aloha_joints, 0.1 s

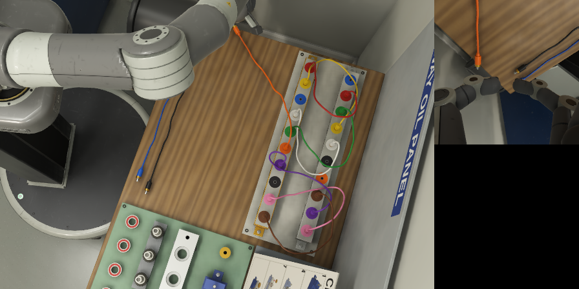R joints 12 64 57 100 146 -74 49, 496 257 82, -19 -5 -98, -76 -62 18, 17, tips 0 -21 158, 30 125 157, 0 19 160, -30 125 157. Torso joints 871. Base. Camera 543 -364 1408, -2 23 -97, 99 10 0
[0.206, 1.118, 0.999, 1.747, 2.550, -1.286, 0.856, 0.11, 0.000, -0.021, 0.158, 0.030, 0.125, 0.157, 0.000, 0.019, 0.160, -0.030, 0.125, 0.157, 0.871, 0.000, 0.000, 0.000]

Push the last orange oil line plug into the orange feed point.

[0.187, 1.126, 0.985, 1.702, 2.577, -1.267, 0.950, 0.11, 0.000, -0.021, 0.158, 0.030, 0.125, 0.157, 0.000, 0.019, 0.160, -0.030, 0.126, 0.157, 0.871, 0.000, 0.000, 0.000]
